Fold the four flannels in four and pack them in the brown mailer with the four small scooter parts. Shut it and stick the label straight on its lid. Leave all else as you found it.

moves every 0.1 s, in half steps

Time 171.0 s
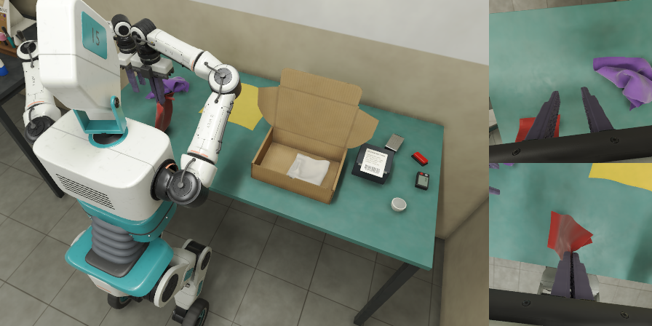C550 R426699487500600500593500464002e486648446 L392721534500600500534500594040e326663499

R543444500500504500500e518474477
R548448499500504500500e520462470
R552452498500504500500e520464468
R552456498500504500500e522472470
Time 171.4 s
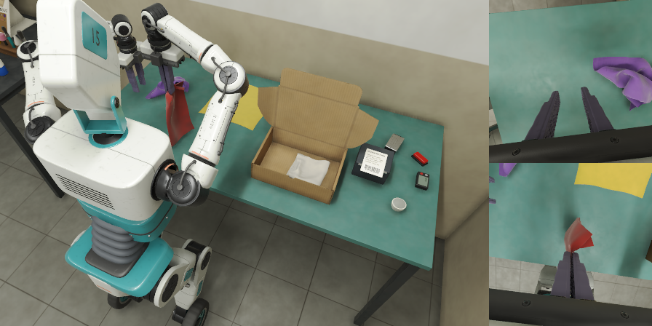C550 R437687487500600500592501461002e491641440 L392721534500600500533500594040e326663499

R552464498499504498500e518472469
R554472497e522478470
R559476494e529488472
R567478493e533486465
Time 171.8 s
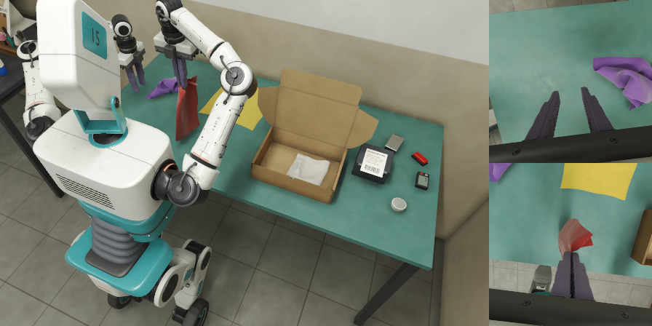C550 R449681486500600500592500460002e496636434 L392721534500600500533500594040e326663499

R572478490e536486461
R577478489e538492462
R583480489e535488457
R586482485e533488455
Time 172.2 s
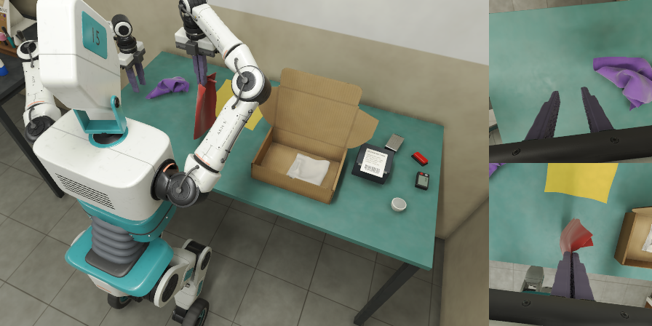C550 R467677484500600500592500460002e504634425 L392721534500600500533500594040e326663499

R588484484e530488452
R590486484e531494456
R588486484e529496457
R587488482e524496459
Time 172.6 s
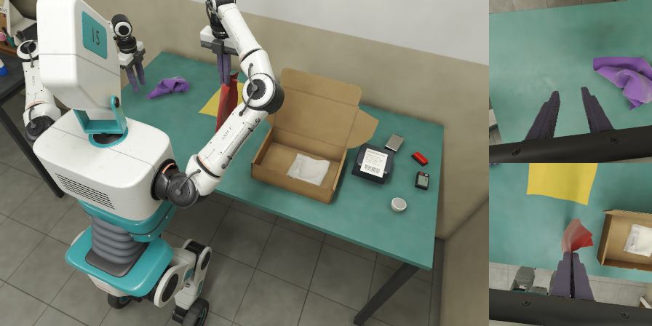C550 R486674480500600500592500460002e511632416 L392721534500600500533500594040e326663499

R585490479e525502463
R582494476e528510468
R578498475e528514470
R574500474e526514469
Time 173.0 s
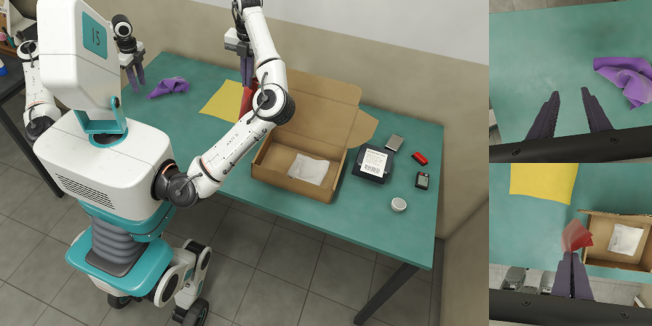C550 R504673475500600500592500460002e517634408 L392721534500600500533500594040e326663499

R572500474e525514471
R571504472e525516471
R569506469e524516469
R567506469e522516470
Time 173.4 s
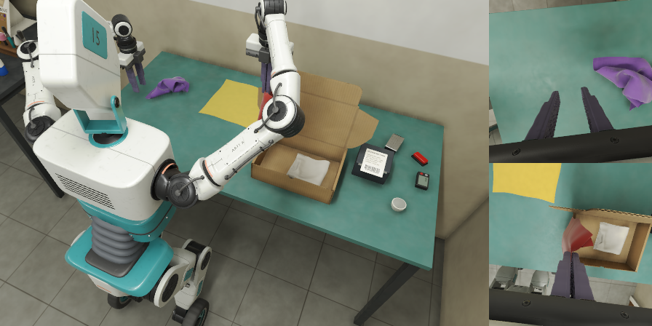C550 R519673469500600500592500460002e523637402 L392721534500600500533500594040e326663499

R565506470e519516472
R560508473e516514475
R556508474500502500500
R553510476
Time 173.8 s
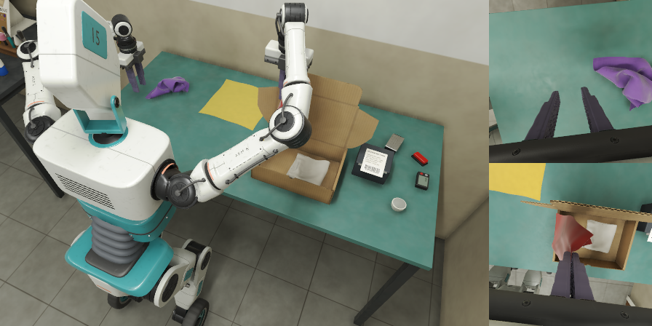C550 R532675463500600500591500460002e527641396 L392721534500600500533500594040e326663499

R551512477500502500500
R548512479498504500500
R548512479499504498500
R546514480500504498500
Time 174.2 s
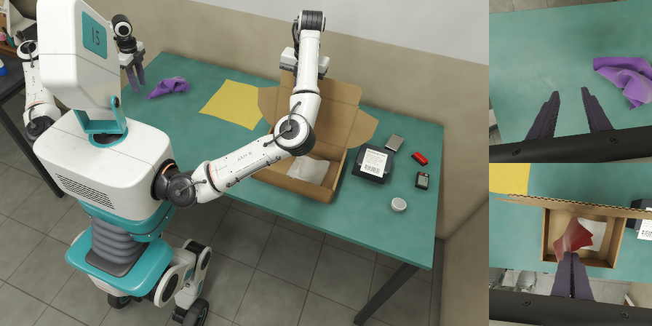C550 R543678458500600500591500458002e530644393 L392721534500600500533500594040e326663499

R546514480
R543516482500502500500
R541518483500504500500
R537518484
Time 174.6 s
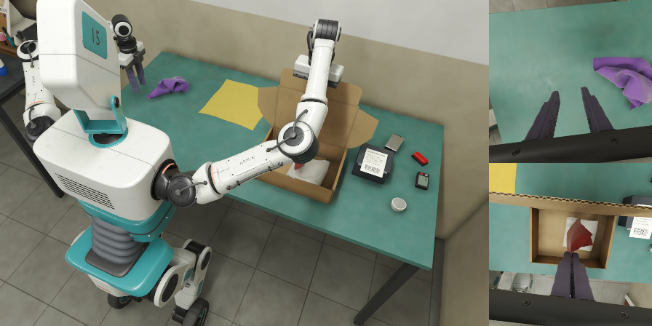C550 R552682454500600500589500455002e532647390 L392721534500600500533500594040e326663499

R537518484500504498500e505506489
R535520484e505504489
R532520485500504500500
R530522487
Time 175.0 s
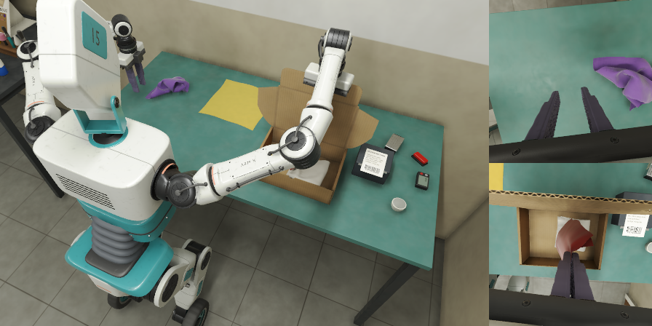C550 R560686451500600500588500453002e533649388 L392721534500600500533500594040e326663499

R525522490
R514514493499502498500
hold
hold
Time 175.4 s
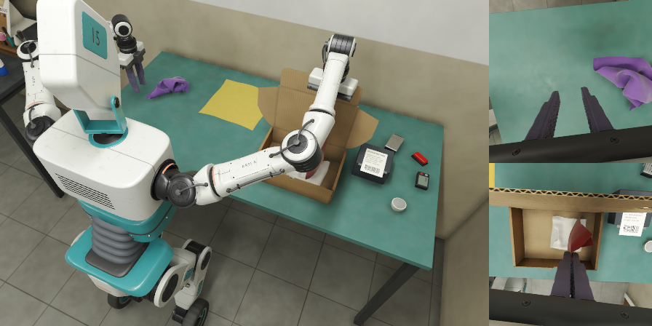C550 R562688449501600500588499452002e534651386 L392721534500600500533500594040e326663499

hold
hold
hold
hold
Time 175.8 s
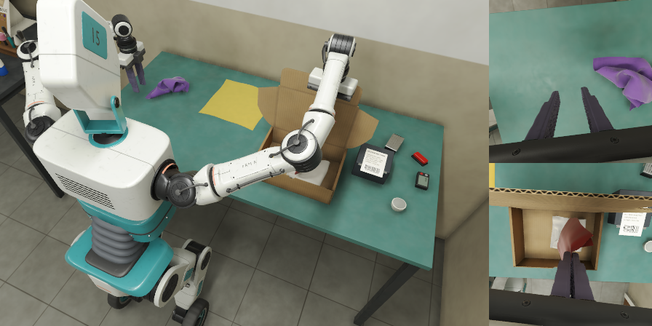C550 R562688449501600500588499452002e534651386 L392721534500600500533500594040e326663499

hold
hold
hold
hold
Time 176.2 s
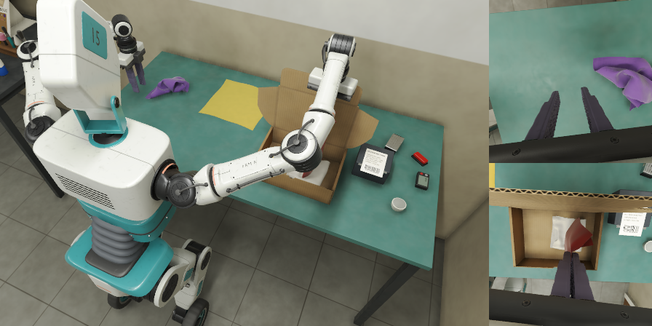C550 R562688449501600500588499452002e534651386 L392721534500600500533500594040e326663499

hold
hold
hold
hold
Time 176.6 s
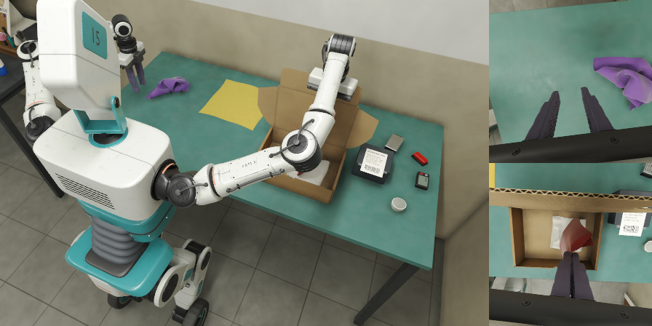C550 R562688449501600500588499452002e534651386 L392721534500600500533500594040e326663499

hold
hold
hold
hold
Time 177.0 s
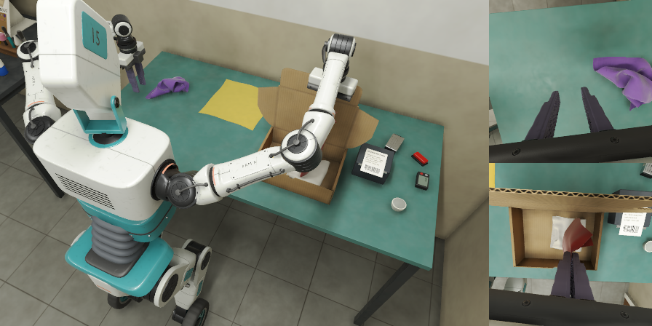C550 R562688449501600500588499452002e534651386 L392721534500600500533500594040e326663499

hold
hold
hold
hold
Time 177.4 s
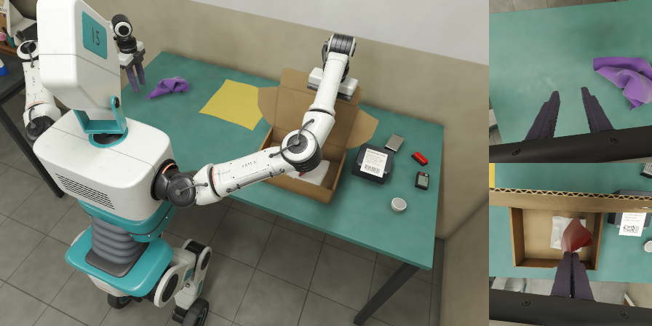C550 R562688449501600500588499452002e534651386 L392721534500600500533500594040e326663499

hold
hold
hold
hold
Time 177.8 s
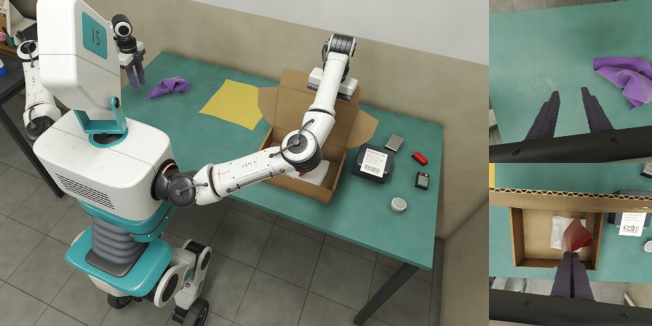C550 R562688449501600500588499452002e534651386 L392721534500600500533500594040e326663499

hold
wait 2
R495504503501498502500
R488508505501494502500
R484510506500494500500
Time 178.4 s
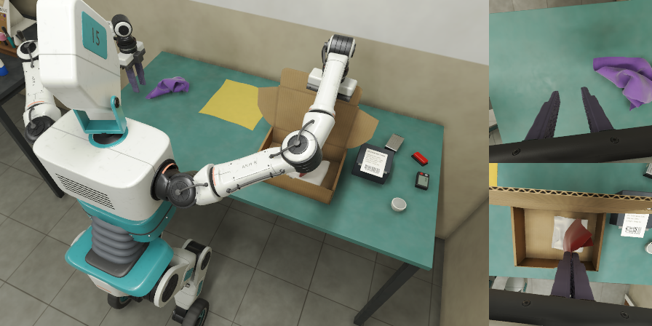C550 R561689450500600500589500454002e534651386 L392721534500600500533500594040e326663499

R484510508500494500500
R484510508500494500500
R482512508500494500500
R482512508500494500500
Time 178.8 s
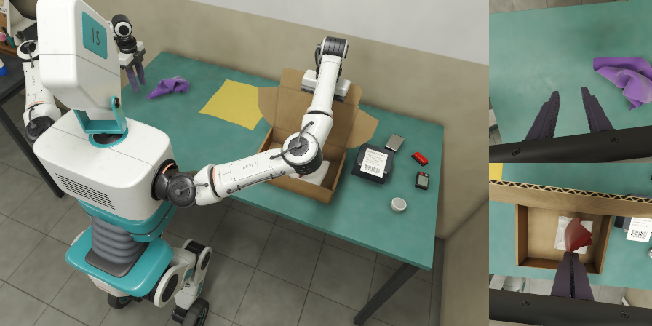C550 R557692452500600500591500458002e535652386 L392721534500600500533500594040e326663499

R482512508500494500500
R482510508500494500500
R482510508500494500500
R480510507500494500500
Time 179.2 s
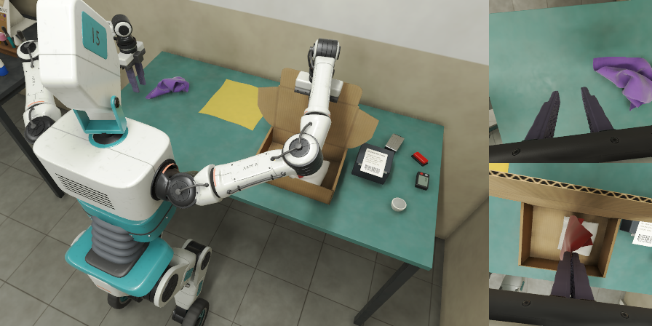C550 R553694454500600500593500462002e535653385 L392721534500600500533500594040e326663499

R479512509500494500500
R479512509500494502500
R479512509500494502500
R477512511500494500500
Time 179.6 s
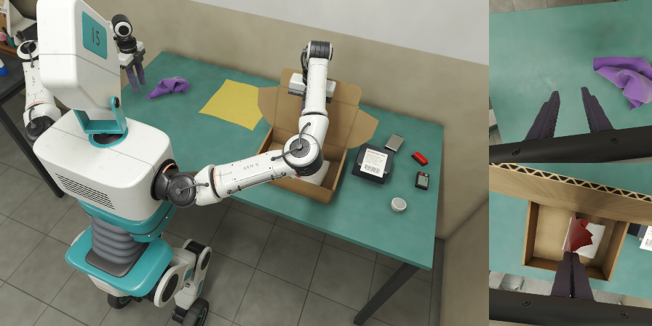C550 R549697455500600500594500467002e535654386 L392721534500600500533500594040e326663499

R477512511500494500500
R477512509500492500500
R479514509500494500500
R477518511500496500500e498498500
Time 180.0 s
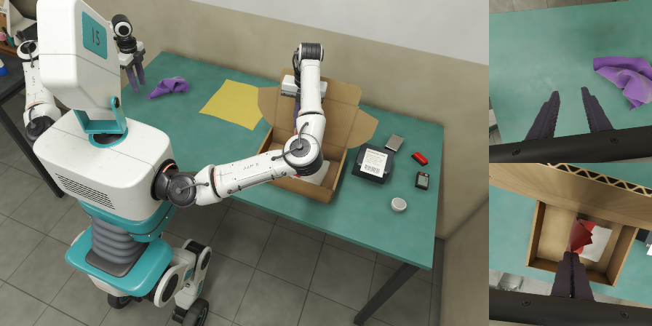C550 R544699458500600500596500471002e535654387 L392721534500600500533500594040e326663499

R477518511
R475518510502498500500
R475522510
R475524510500498500500
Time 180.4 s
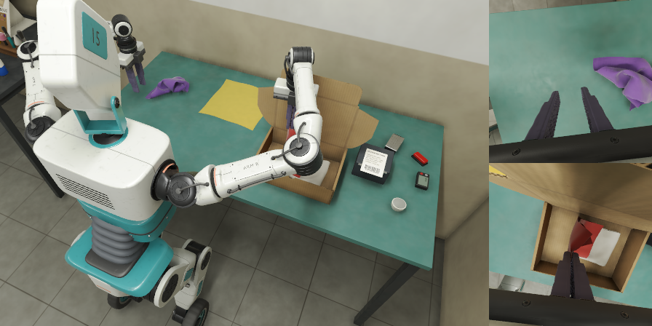C550 R538704460500600500596500473002e535655387 L392721534500600500533500594040e326663499

R474524512
R472524512500498500500
R475524510
R475524510500496500500
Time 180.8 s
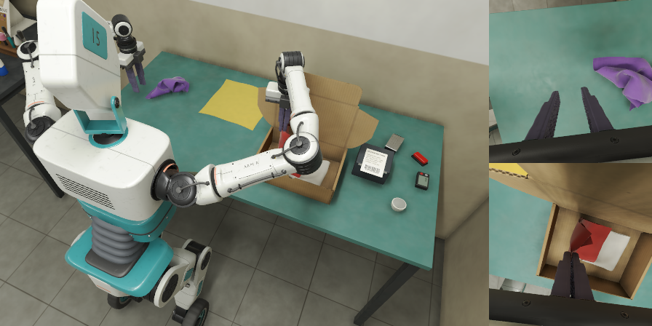C550 R533709462500600500596500474002e536655389 L392721534500600500533500594040e326663499

R477524511
R477522511500500502500
R477520511501504502500
R477520509502504500500
